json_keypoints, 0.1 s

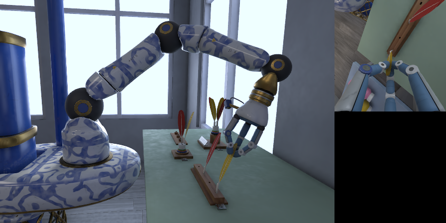R 488 -141 145, -41 1 -91, 91 -1 -41, 0, tips 0 -9 146, 6 3 146, -6 3 146. Base. Camera 225 -685 345, 13 98 -16, 99 -13 2
{"arm": {"points": [537.1, -142.1, 254.7, 479.2, -141.0, 149.2, 497.5, -141.2, 141.0], "thumb": [0.0, -9.5, 146.0], "index": [5.9, 3.5, 146.1], "middle": [-5.5, 3.4, 146.1]}, "base": [0.0, 0.0, 0.000]}

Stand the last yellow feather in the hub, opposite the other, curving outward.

{"arm": {"points": [538.0, -141.7, 269.5, 477.9, -141.1, 164.8, 501.4, -141.3, 154.5], "thumb": [0.0, 4.0, 138.7], "index": [-11.9, -7.4, 133.2], "middle": [11.6, -6.5, 133.5]}, "base": [-0.1, 0.0, 0.000]}
